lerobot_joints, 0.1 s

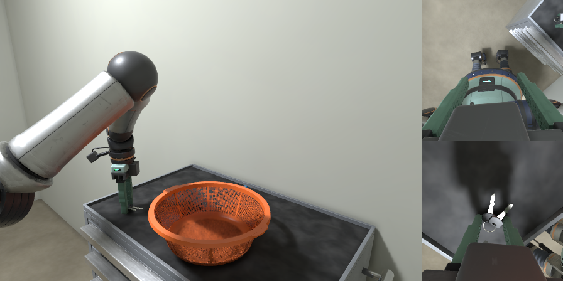R joints -25 134 8 113 -58 57 -57, 380 -351 19, 0 0 -100, -99 10 0, 34. L joints 160 -4 -110 60 -18 109 -117, 282 -40 374, 0 0 -100, 0 -100 0, 80. Torso joints 353. Camera -359 -557 426, 96 -5 -28, -5 -100 0
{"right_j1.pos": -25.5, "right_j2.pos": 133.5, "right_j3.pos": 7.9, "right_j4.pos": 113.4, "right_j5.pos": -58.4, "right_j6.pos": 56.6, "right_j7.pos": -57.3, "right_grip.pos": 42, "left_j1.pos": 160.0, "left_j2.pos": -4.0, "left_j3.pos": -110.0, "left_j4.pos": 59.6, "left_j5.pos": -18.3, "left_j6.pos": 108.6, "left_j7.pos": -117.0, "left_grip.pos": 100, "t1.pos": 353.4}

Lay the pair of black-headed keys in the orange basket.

{"right_j1.pos": -23.1, "right_j2.pos": 133.6, "right_j3.pos": 8.6, "right_j4.pos": 112.7, "right_j5.pos": -56.7, "right_j6.pos": 59.5, "right_j7.pos": -58.3, "right_grip.pos": 0, "left_j1.pos": 160.0, "left_j2.pos": -4.0, "left_j3.pos": -110.0, "left_j4.pos": 59.5, "left_j5.pos": -18.3, "left_j6.pos": 108.6, "left_j7.pos": -117.0, "left_grip.pos": 100, "t1.pos": 353.5}
